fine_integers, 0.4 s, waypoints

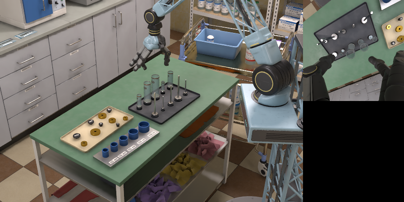R 595 -410 236, 0 1 -100, 90 43 0, 101, tips 0 -68 176, 30 122 160, 0 57 178, -30 122 160. Camera 464 1643 1300, 6 -84 -53, -100 -7 0
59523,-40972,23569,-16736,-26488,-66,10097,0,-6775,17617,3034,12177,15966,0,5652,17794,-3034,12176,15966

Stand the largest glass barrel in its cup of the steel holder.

59615,-43549,19290,-20539,-23800,-37,7133,0,-5399,17552,3034,12434,15709,0,3907,16733,-3034,12434,15709
